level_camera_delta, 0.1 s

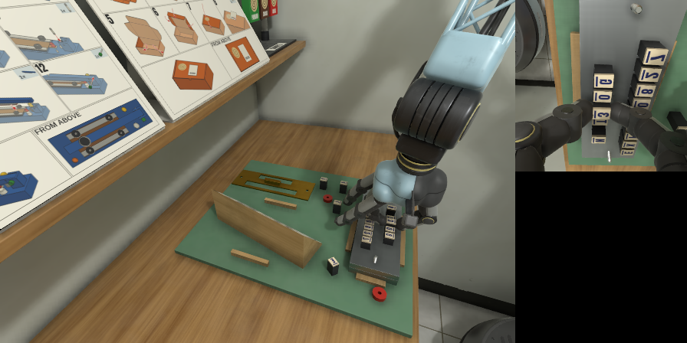R 252 437 428, 6 97 23, -92 -4 39, 13, tips 0 -19 176, 30 102 174, 0 17 178, -30 95 176. Camera 511, -4 56 83, 100 8 0

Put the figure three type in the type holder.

R500499500500500500487t500503499i500503499m500495498r500500500
